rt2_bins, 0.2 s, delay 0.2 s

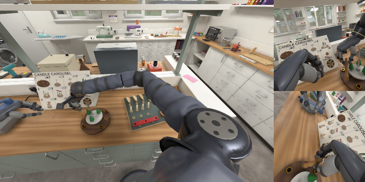R 636 -7 145, 0 1 -100, 90 44 0, 11, tips 15 31 124, 25 57 126, 7 56 125, -10 43 56, -22 42 51. L 685 153 212, -9 -62 -78, -69 60 -40, 5, tips 15 -37 125, 21 -57 126, 4 -57 126, -12 -57 122, -28 -60 109. Base. Head -41 43. Camera 112 -55 637, 55 -48 -68, -66 -75 0

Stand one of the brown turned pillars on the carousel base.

0 128 128 128 128 128 128 201 128 125 128 128 132 128 128 131 128 128 128 128 128 128 128 128 128 128 128 128 128 241 128 128 128 128 128 128 128 128 128 128 128 128 128 128 128 128 128 128 128 128
